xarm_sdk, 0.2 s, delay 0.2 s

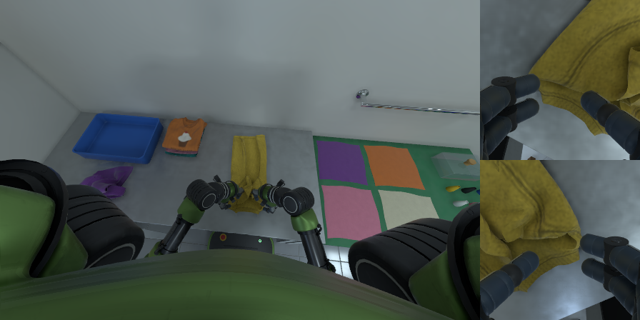R 275 -73 64, -1 12 -99, -56 -82 -10, 35, tips 0 -27 145, 12 25 147, -12 25 147. L 274 54 66, 0 -12 -99, 61 -78 10, 34, tips 0 26 146, 12 -25 146, -12 -25 147. Base. Head 5 62. Camera 94 6 784, 47 4 -88, 9 -100 0
right.set_servo_cartesian([274.9, -73.2, 64.4, -174.3, 4.2, -34.1])
right.set_gripper_position(234)
right.move_thumb(0.0, -26.6, 145.4)
right.move_index(11.5, 25.1, 146.7)
right.move_middle(-11.5, 25.5, 146.7)
left.set_servo_cartesian([274.4, 53.9, 65.5, 174.4, 4.1, 37.6])
left.set_gripper_position(230)
left.move_thumb(0.0, 26.3, 145.9)
left.move_index(11.5, -24.9, 146.5)
left.move_middle(-11.5, -24.8, 146.6)
base.move(0.0, 0.0, 0.0)
head.move(5.1, 62.0)

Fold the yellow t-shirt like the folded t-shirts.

right.set_servo_cartesian([277.4, -74.4, 32.7, -174.4, 4.3, -35.5])
right.set_gripper_position(232)
right.move_thumb(0.0, -26.5, 145.5)
right.move_index(11.5, 25.3, 146.8)
right.move_middle(-11.5, 24.8, 146.3)
left.set_servo_cartesian([271.3, 56.3, 32.7, 174.4, 4.1, 38.8])
left.set_gripper_position(231)
left.move_thumb(0.0, 26.4, 145.9)
left.move_index(11.5, -25.0, 146.4)
left.move_middle(-11.5, -24.7, 147.2)
base.move(0.1, -0.1, 0.0)
